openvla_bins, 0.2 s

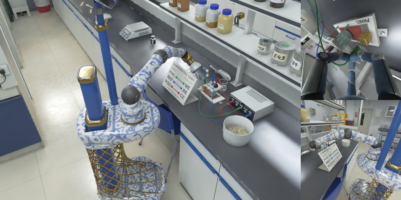R 403 -152 1919, 63 77 -7, 52 -36 77, 0, tips 0 -9 133, 6 2 129, -6 6 134. Base. Camera 2022, -5 -78 -62

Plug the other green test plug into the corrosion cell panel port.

128 129 128 128 128 128 0 128 128 128 128 128 128 128 128 128 128 128 128
